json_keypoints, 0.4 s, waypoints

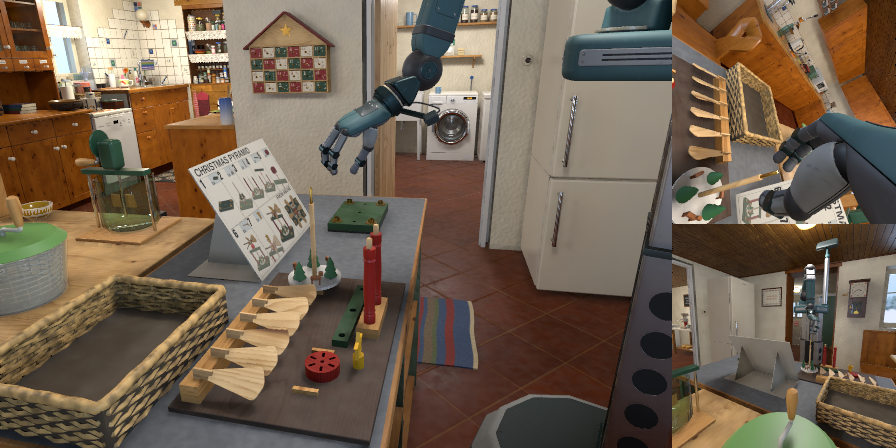R 476 422 281, 36 2 -93, 43 88 18, 34, tips 15 22 124, 24 71 125, 6 72 125. Base. Camera -15 1165 479, 54 -77 -34, -83 -56 -3
{"arm": {"points": [433.7, 419.5, 393.2, 464.9, 398.2, 276.1, 488.1, 446.0, 286.1], "thumb": [15.4, 22.4, 124.4], "index": [23.6, 71.3, 125.4], "middle": [5.9, 71.6, 125.2]}, "base": [0.0, 0.0, 0.000]}

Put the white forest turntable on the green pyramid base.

{"arm": {"points": [462.3, 462.3, 392.9, 499.9, 442.4, 279.0, 514.4, 478.3, 284.2], "thumb": [15.2, 29.1, 123.2], "index": [23.7, 67.1, 124.3], "middle": [5.9, 68.1, 124.3]}}
